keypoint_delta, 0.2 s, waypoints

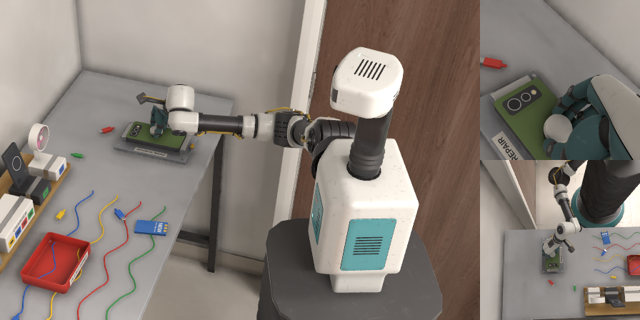R -160 1312 1632, -22 97 -4, -19 0 98, 29, tips 16 27 124, 22 70 125, 4 71 125, -12 66 122, -28 68 109. Base. Camera 2230, 5 65 76, 100 -7 0

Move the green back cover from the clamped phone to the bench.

R499490501497500515503500486t505549473i498472489m501481493r500498500l500498500 B500500500
